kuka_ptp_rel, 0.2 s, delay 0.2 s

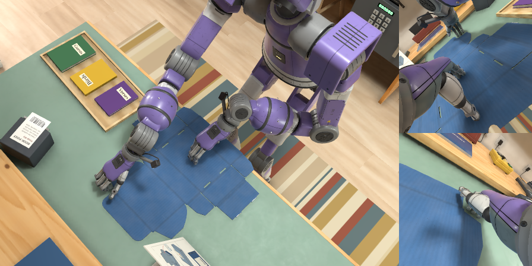R joints 61 7 -33 63 -2 -64 46, 633 -115 735, 0 0 -100, 97 -26 0, 0, tips 65 96 80, 23 81 105, 5 84 111, -13 78 106. L joints 21 13 -47 121 -18 -78 38, 345 -7 751, 2 -1 -100, -98 17 -2, 96, tips 15 9 124, 21 -102 125, 4 -101 125, -13 -103 122. Torso joints 430. Base. Camera 961 435 2167, -40 -30 -87, -70 71 7

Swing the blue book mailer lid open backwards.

R: PTP_REL {A1 -2.05, A2 0.54, A3 -0.19, A4 3.85, A5 -0.88, A6 -1.67, A7 0.72}
L: PTP_REL {A1 -0.20, A2 0.00, A3 -0.05, A4 -0.06, A5 -0.43, A6 0.24, A7 0.24}
L: GRIP(96.0)
